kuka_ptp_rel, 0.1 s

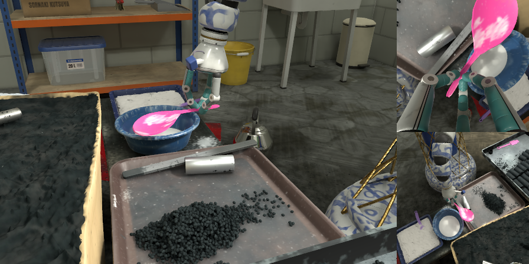R joints 46 -4 -32 22 -57 -23 28, 602 -237 129, 20 0 -98, 27 -96 6, 3, tips 0 -15 146, 5 4 146, -6 4 144. Torso joints 555. Camera 839 510 454, -27 -85 -45, -95 30 0

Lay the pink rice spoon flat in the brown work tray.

PTP_REL {A1 -3.49, A2 0.04, A3 0.46, A4 0.15, A5 0.49, A6 0.15, A7 6.87}
GRIP(0.8)
